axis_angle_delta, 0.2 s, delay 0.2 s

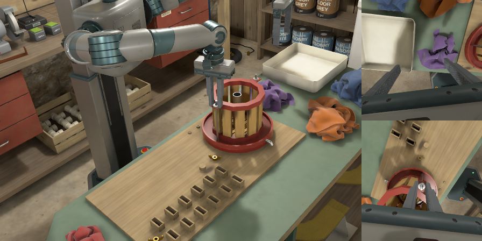R 605 -167 208, 0 0 -100, -100 -6 0, 21. L 666 340 257, 0 0 -100, 0 -100 0, 128. Base. Camera 1143 -1193 967, -46 68 -58, 86 51 -9

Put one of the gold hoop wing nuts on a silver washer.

right position: 0.0 0.0 1.0; rotation: 0.99 0.17 -0.02 0.5; gripper: 3.6
left position: 0.0 0.0 0.0
base: 0.0 0.0 0.0
